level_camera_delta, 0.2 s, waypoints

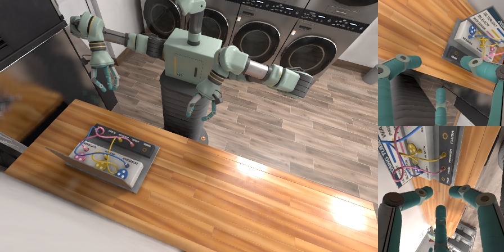R -312 575 543, 14 83 -54, 72 29 63, 30, tips 0 -23 147, 20 11 147, -20 11 146. L 68 559 410, -40 82 -41, -64 -57 -52, 66, tips 0 41 143, 36 -21 143, -35 -20 143. Base. Camera 866, 7 85 53, 100 -8 0

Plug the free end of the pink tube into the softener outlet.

R504499502500500499499t500500500i500500500m500500500 L500500500t500500500i500500500m499500500 B500500500
